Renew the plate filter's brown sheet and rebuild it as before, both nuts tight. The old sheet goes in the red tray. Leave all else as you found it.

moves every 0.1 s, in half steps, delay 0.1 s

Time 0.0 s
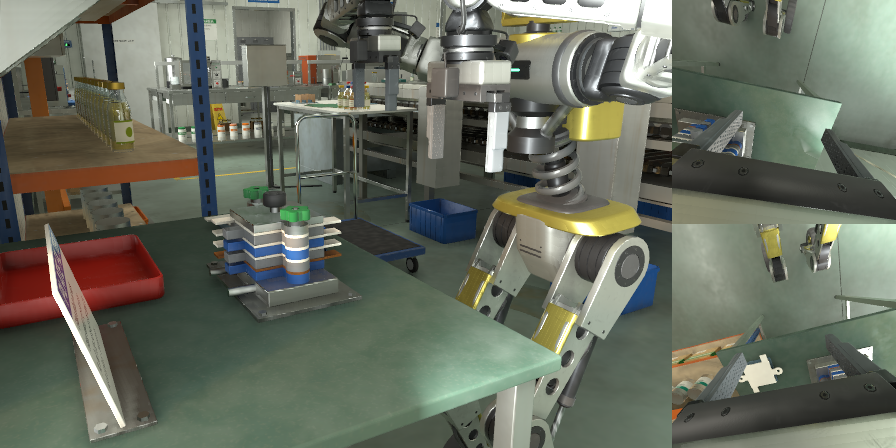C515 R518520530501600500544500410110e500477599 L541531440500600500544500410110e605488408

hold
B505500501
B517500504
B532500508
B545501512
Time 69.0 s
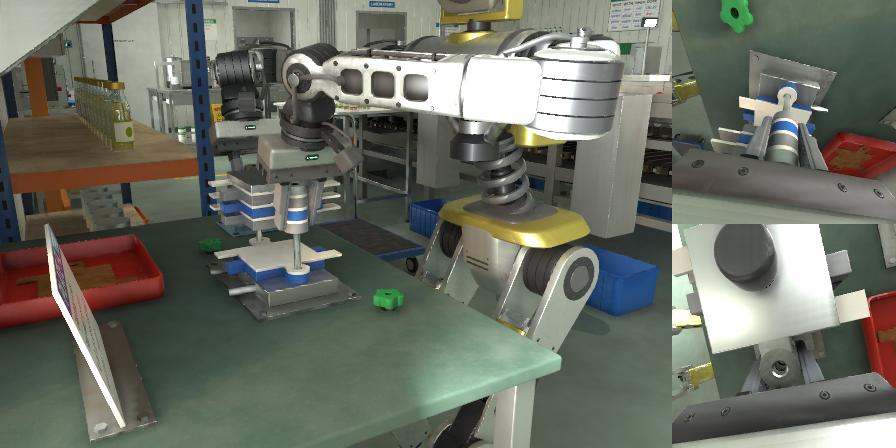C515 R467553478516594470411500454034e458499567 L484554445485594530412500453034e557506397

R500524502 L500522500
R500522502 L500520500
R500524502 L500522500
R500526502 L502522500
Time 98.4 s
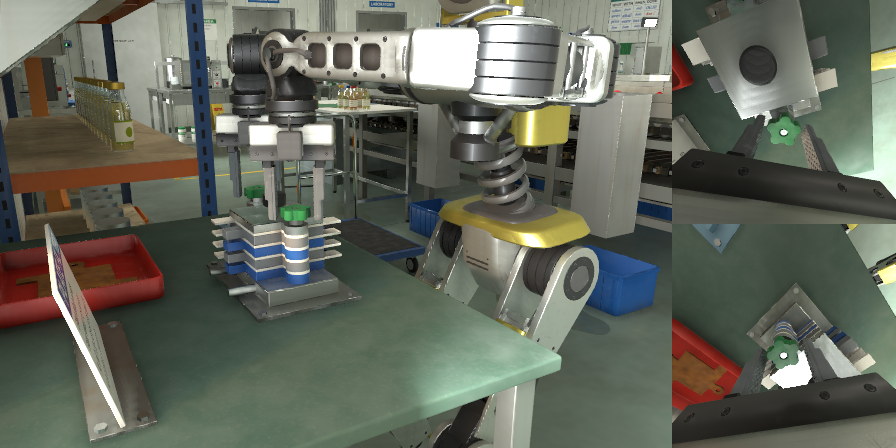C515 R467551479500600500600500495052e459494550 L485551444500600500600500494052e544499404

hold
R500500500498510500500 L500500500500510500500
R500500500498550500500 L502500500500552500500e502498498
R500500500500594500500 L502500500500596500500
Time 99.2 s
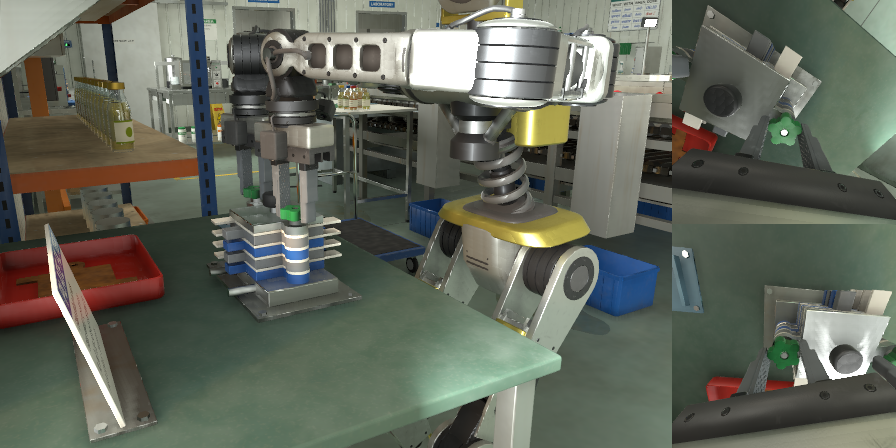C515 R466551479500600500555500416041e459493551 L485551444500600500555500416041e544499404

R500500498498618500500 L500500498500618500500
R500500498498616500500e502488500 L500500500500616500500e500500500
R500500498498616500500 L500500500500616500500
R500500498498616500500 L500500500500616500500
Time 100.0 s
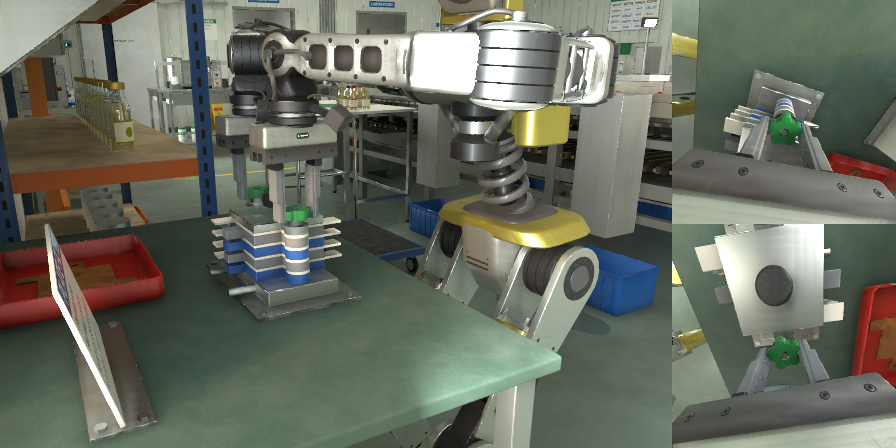C515 R467551479500600500406500465041e459489550 L485551444500600500406500465041e544501404

R498500498500616500500 L500500500500618500500
R498500498500618500500 L500500500500618500500e500498500
R498500498500618500500 L500500500500616500500
R498500500500616500500 L500500500500616500500
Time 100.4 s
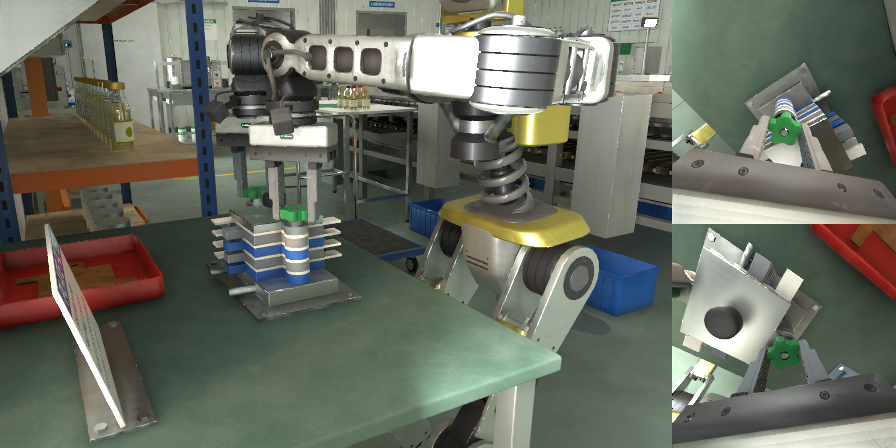C515 R467551479500600500414500551041e460486550 L485551444500600500414500551041e544501404

R498500500500616500500 L500500500500618500500
R498500500500618500500 L500500500500618500500e500498500
R498500500500618500500 L500500500500616500500
R500500500500608500500e507480497 L502500500500608500500
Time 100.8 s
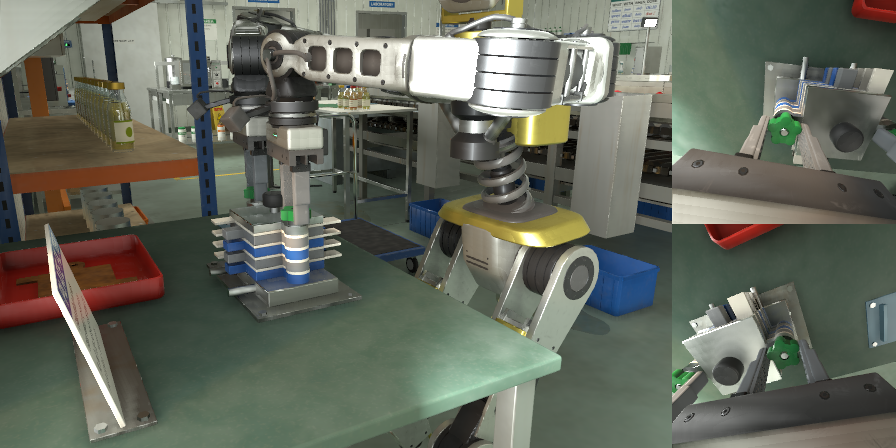C515 R467551479500600500475500597041e460485550 L485551444500600500475500597041e544501404

R500500500500568500500 L502500500500568500500
R500500500500524500511 L502500500500524500511
R500500500500502500500 L502500500500502500500
R500500500500490500500 L500500500500490500500
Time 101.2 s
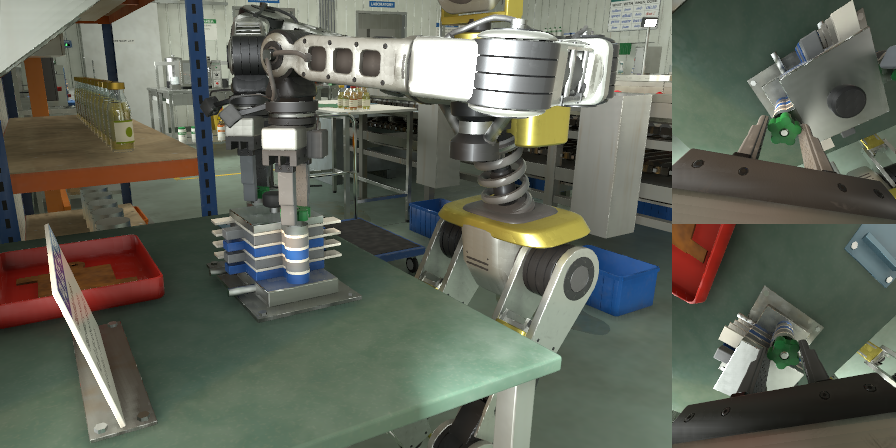C515 R467551479500600500527500596046e461482550 L485551444500600500527500596052e544502404

R500500500500450500500e500500500 L498500500500450500500e500494500
R500500500500410500500 L500500500500410500500
R500500500500392500500 L500498500500392500500
R500500502500390502500 L500500500500390500500
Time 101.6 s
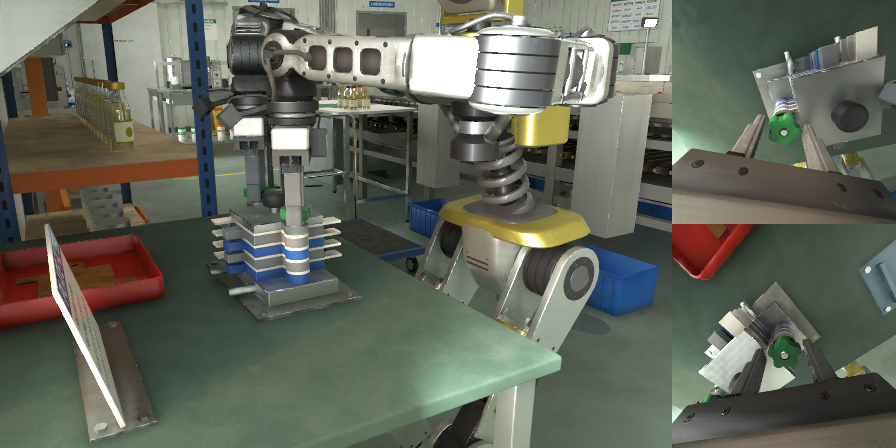C515 R467551479500600500490500600052e461483550 L485551444500600500490500600052e544501404

R500500502500390502500e497508504 L500500500500390500500e500494500
R500500500500388500500 L500500500500388500500
R500500500500388500500 L500500500500388500500
R500500500500390500500 L500500500500390500500
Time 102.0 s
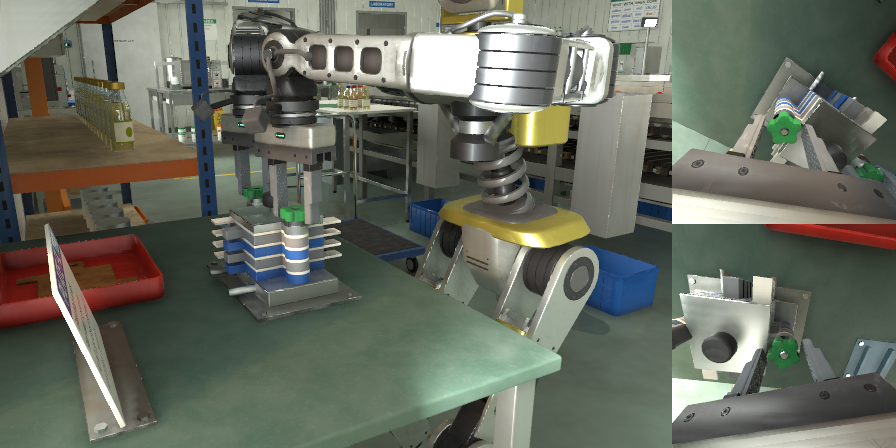C515 R467551479500600500413500549052e460486550 L485551444500600500413500550052e544501404

R500500500500390500500e498508498 L500500500500390500500e500494500
R498500500500390500500 L500500500500388500500
R500500500500388500500 L500500500500388500500
R500502500500396500500 L500500500500398500500
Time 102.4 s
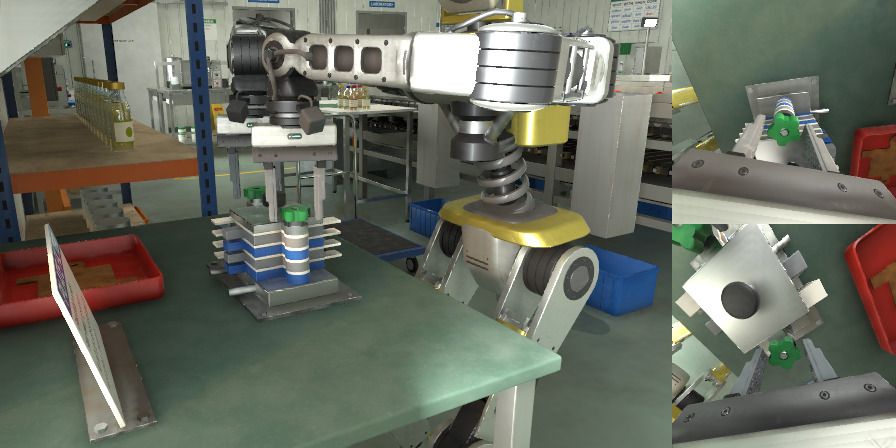C515 R466551479500600500402500478052e460488550 L485551444500600500403500478052e544500404

R500500500500436502500 L500500500500436500500
hold
R500500500500498500500
hold
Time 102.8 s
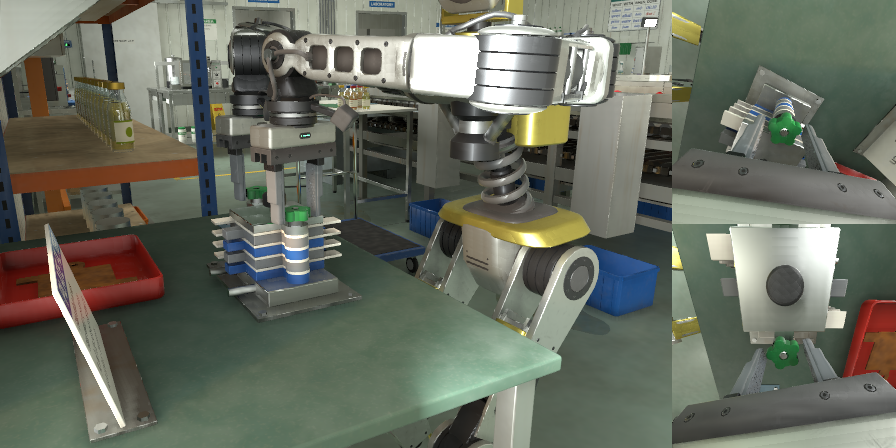C515 R466551479500600500425499434052e459489551 L485551444500600500425500434052e544501404

R500500500500500500477 L500500500500500500477
R500500500500502500500 Le500494500
R498500498500510500500 L500500500500510500500
R500500498500550500500 L500500500500552500500
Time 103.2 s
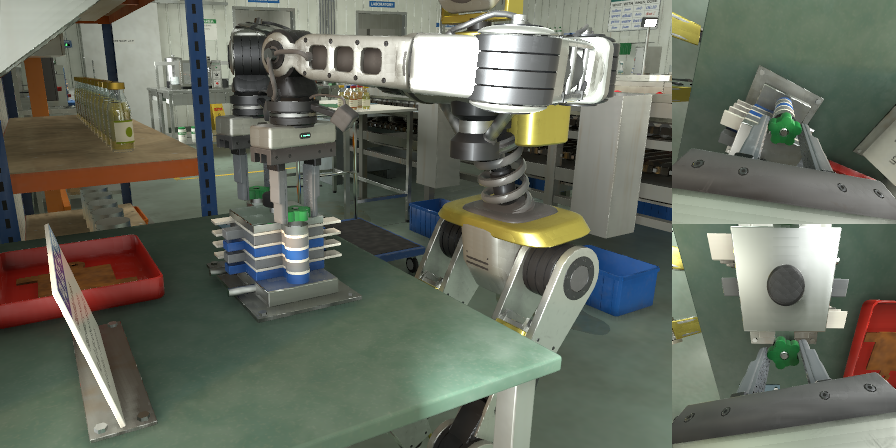C515 R467551479500600500425500434041e459489551 L485551444500600500425500434041e544500404

R500500498500594500500 L500500500500594500500
R500500498500612500500 L500500500500612500500e500500500
R500500500500612500500 L500500500500612500500
R498500500500596500500 L500500500500596500500
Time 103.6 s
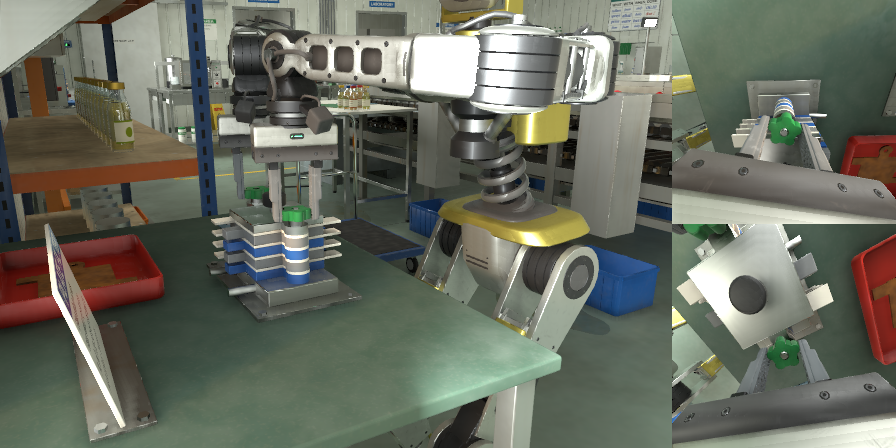C515 R467551479500600500401500487041e460488550 L485551444500600500401500487041e544500404

R498500500500580500500 L500500500500580500500
R500500500498574500500 L500500500500574500500
R500500500498574500500e501498504 L500500500500572500500e500494500
R500500500500572500500e504488501 L500500500500572500500
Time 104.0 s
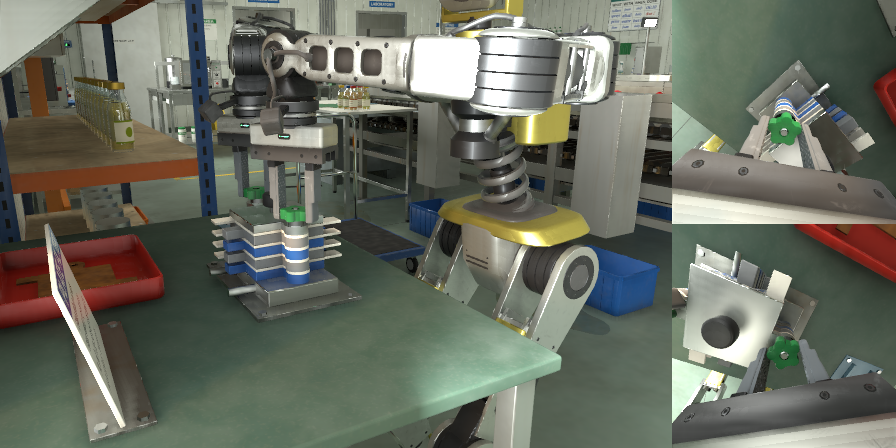C515 R467551479500600500418500557041e460487550 L485551444500600500418500557041e544501404

R500500500500572498500 L500500500500574500500
R498500500500574500500 L500500500500574500500
R498500502500576500500 L500500502500574500500
R500500500500576500500 L502500502500576500500
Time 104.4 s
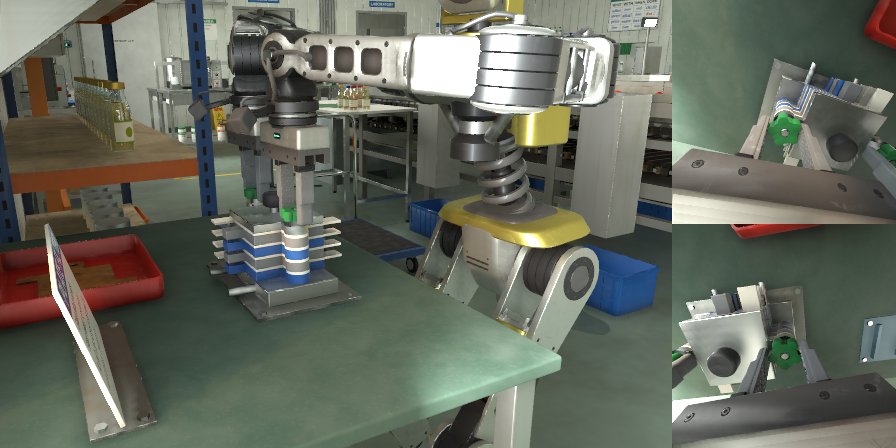C515 R467551479500600500452500588041e460485550 L485551444500600501452500588041e544501404

R500500500500576500500 L502500500500578500500
R500500498498576500500 L500500498500576500500
R503500496500570500500 L500500498500570500500e500498500
R501500496500546500500 L498500498500544502500
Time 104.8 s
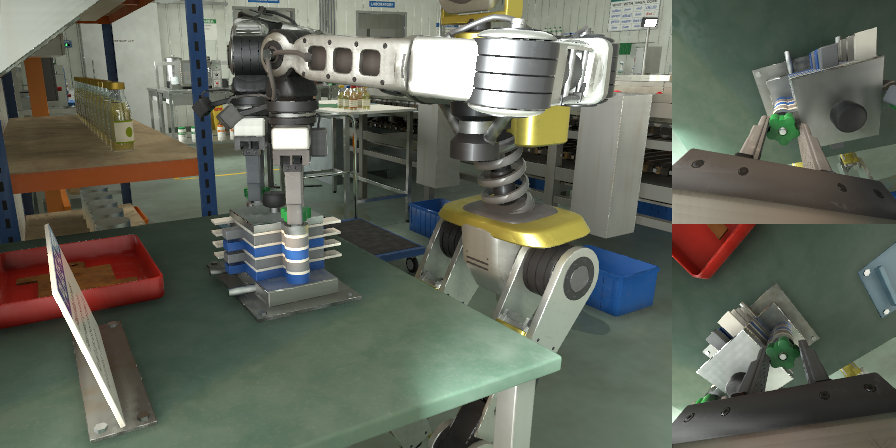C515 R467551479500600500512500599040e461483550 L485551445500600500512500599040e544501404

L498500498500518502500
R498500498
hold
R498500498498504500518 L498500498500504500518
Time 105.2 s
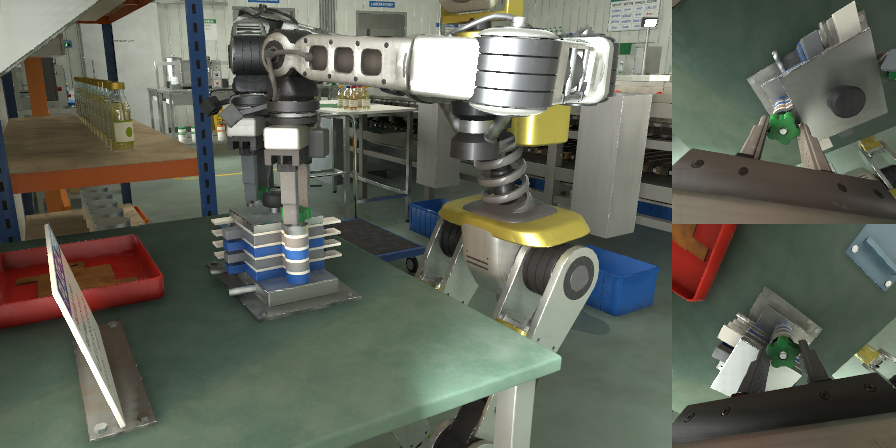C515 R467551479500600500524500597040e461483550 L485551445500600500524500597040e544501404

hold
hold
hold
R500498500 L500498500
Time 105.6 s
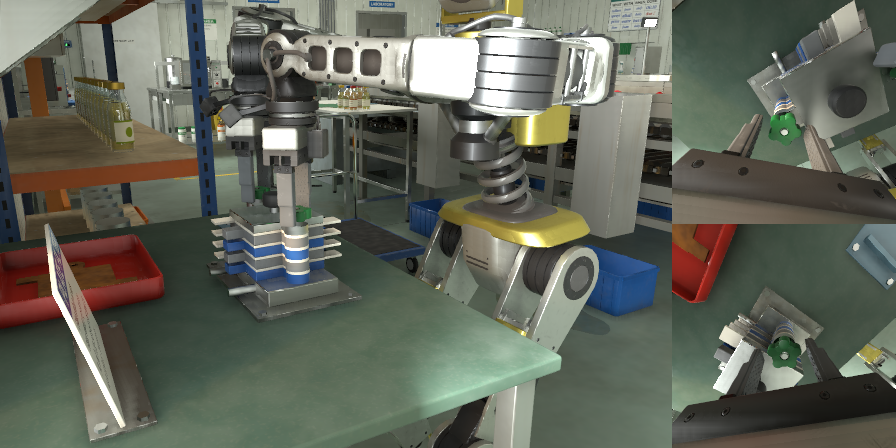C515 R466551479500600499525501597058e461483550 L485551444500600500525500597058e544501404

R500482500 L500482500
R502462502500500500504 L502462500500500500504
R504444509 L508444500
R510436520500500500519 L521436496500500500520
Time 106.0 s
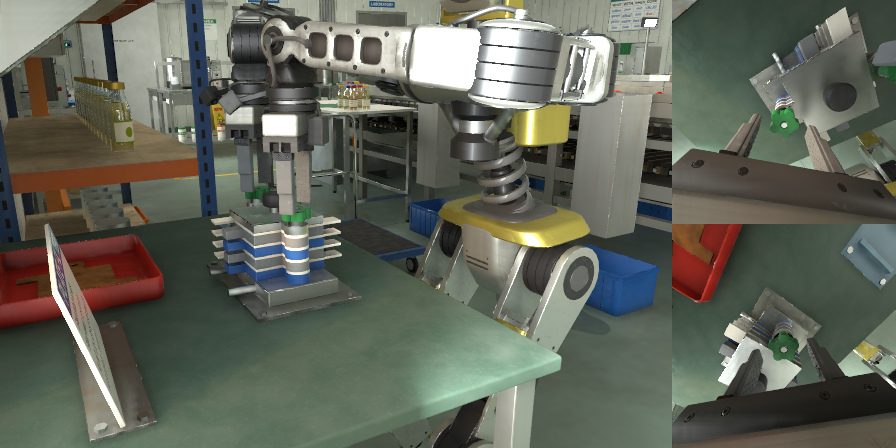C515 R467545479500600499525501597062e461481551 L485545444500600500526500597062e544499404

R521444547e509466547 L553444490e537470477
R535456574502500500520 L580458485500500500519e559478467
R540464585 L593464483e570486465
R538468585500500498509 L593466483500500500509e573486469
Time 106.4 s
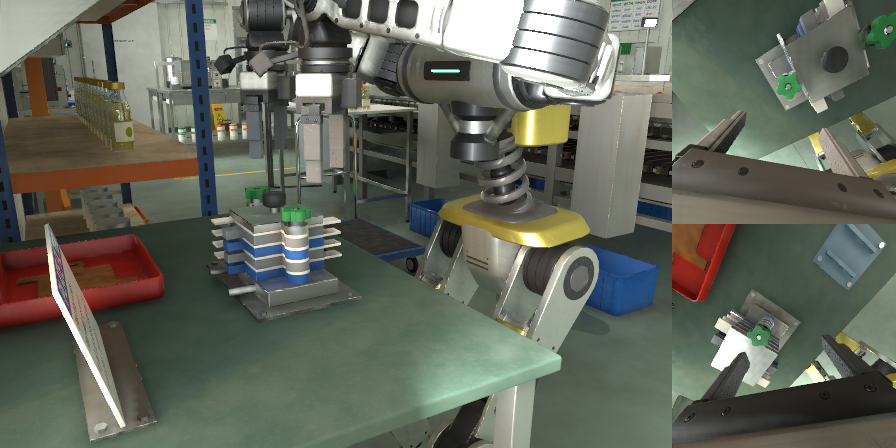C515 R472533491499600500526500597101e463474561 L498533442499600500526500597101e552494399

R529476569500500498500 L574474488e557494479
R521484547 L551482491e539496487
R510492522 L525494495
R503498507
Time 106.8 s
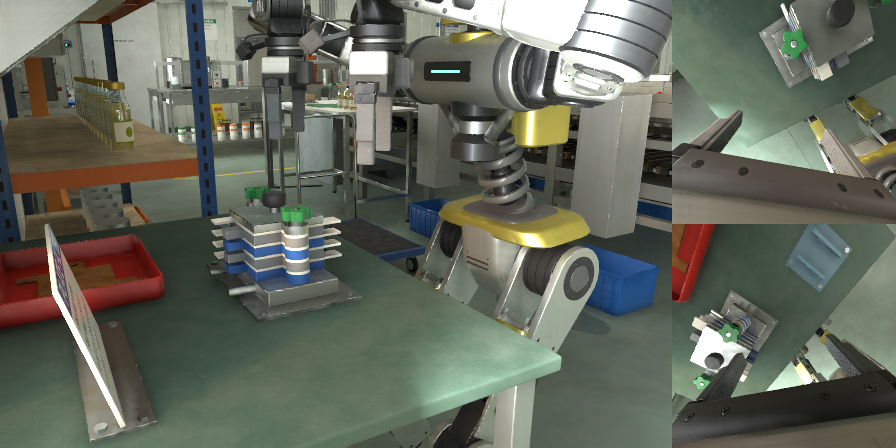C515 R478529505500600499526501597110e465473575 L513528439499600500526500597110e565492394

hold
hold
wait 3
L498500500
hold
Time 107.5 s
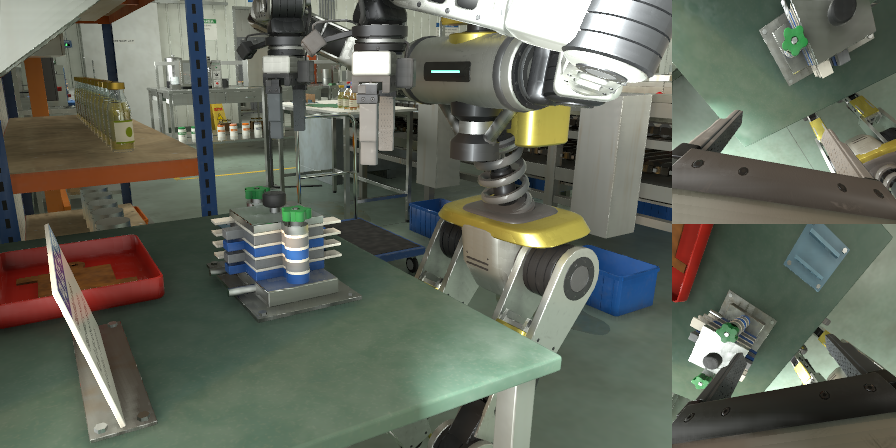C515 R478529505500600500525500597110e466473576 L513528439500600500526500597110e566492394

hold
hold
hold
hold
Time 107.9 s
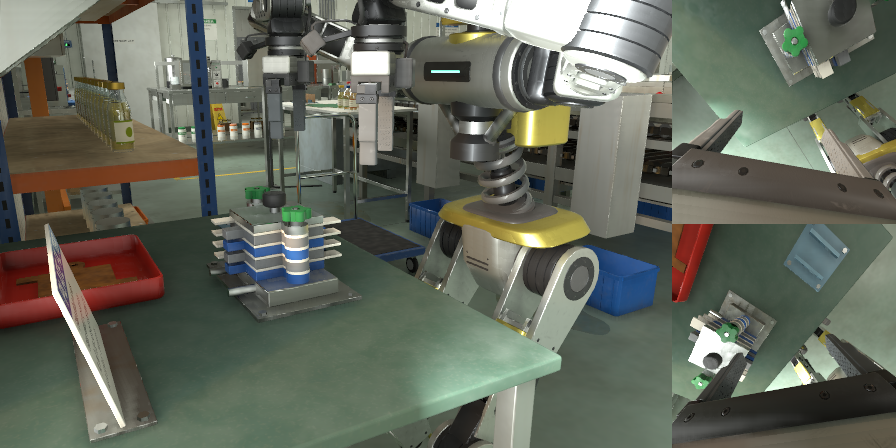C515 R478529505500600500526500597110e466473576 L513528439500600500526500597110e566492394

hold
hold
hold
hold
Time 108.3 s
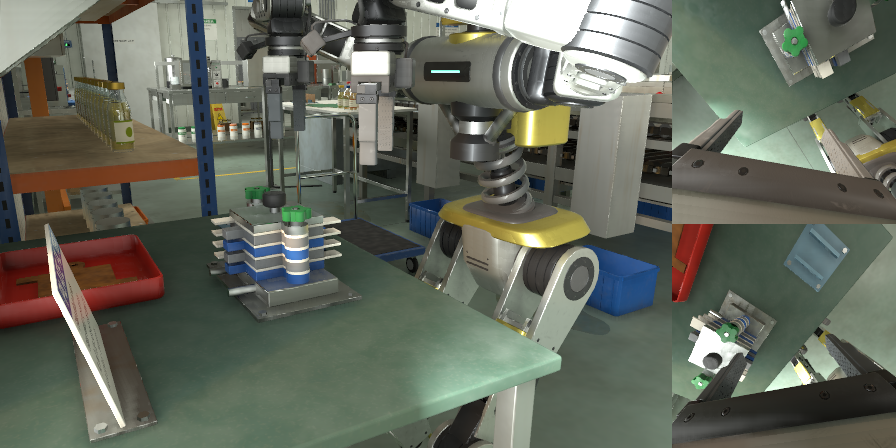C515 R478529505500600500525500597110e466473576 L513528439500600500526500597110e566492394

done
